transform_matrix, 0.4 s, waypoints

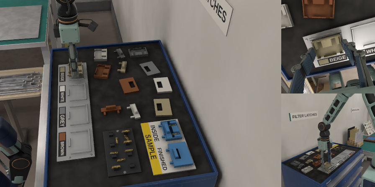R 399 81 44, -1 0 -100, 0 -100 0, 71. Camera 454 -837 716, 15 73 -67, 98 -18 2
matrix: 1.000 -0.001 -0.008 0.399 -0.001 -1.000 0.002 0.081 -0.008 -0.002 -1.000 0.044; gripper: 0.071

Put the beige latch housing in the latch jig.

matrix: 1.000 0.000 -0.008 0.400 0.000 -1.000 0.003 0.081 -0.008 -0.003 -1.000 0.033; gripper: 0.069
